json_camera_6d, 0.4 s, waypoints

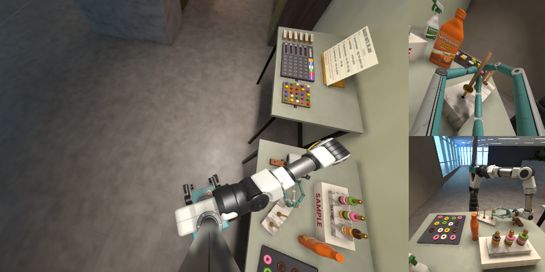R 543 419 819, -22 90 -39, -97 -21 9, 19, tips 0 -4 198, 16 14 200, -16 14 200. Base. Camera 1038, -1 -37 -93
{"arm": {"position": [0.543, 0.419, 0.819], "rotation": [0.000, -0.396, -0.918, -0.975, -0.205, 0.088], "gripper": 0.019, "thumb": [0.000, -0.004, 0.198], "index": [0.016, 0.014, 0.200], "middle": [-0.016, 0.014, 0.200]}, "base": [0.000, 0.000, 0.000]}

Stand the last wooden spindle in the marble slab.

{"arm": {"position": [0.543, 0.421, 0.823], "rotation": [-0.001, -0.396, -0.918, -0.975, -0.205, 0.089], "gripper": 0.003, "thumb": [0.000, 0.003, 0.196], "index": [0.016, 0.009, 0.199], "middle": [-0.016, 0.009, 0.200]}, "base": [0.000, 0.000, 0.000]}
